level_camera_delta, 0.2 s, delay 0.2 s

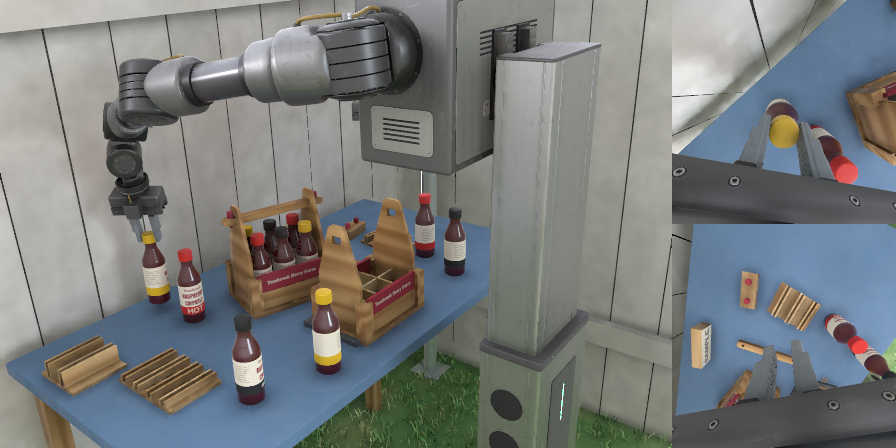R 80 460 1698, 1 100 0, 99 -1 -13, 18. L -453 552 1366, 2 97 25, 100 0 -9, 30. Base. Camera 741, -2 37 93, 100 5 0

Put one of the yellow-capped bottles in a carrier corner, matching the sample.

R502500500500500500500 L551392507500545500470 B500500500
